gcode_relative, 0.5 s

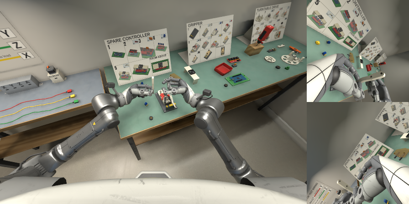R 520 -42 1096, 9 100 -2, 99 -9 -12, 13, tips 16 30 122, 18 72 123, 6 47 80, -11 43 71. L 517 1 1068, 0 -100 0, -90 0 43, 0, tips 18 -40 122, 19 -61 124, 7 -48 69, -11 -46 61. Base. Head 0 55. Camera 126 0 1531, 57 0 -82, 0 -100 0

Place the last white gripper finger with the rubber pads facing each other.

T1 G91 G1 X2.4 Y20.6 Z-0.2 A0.0 B0.0 C0.0 S12.9
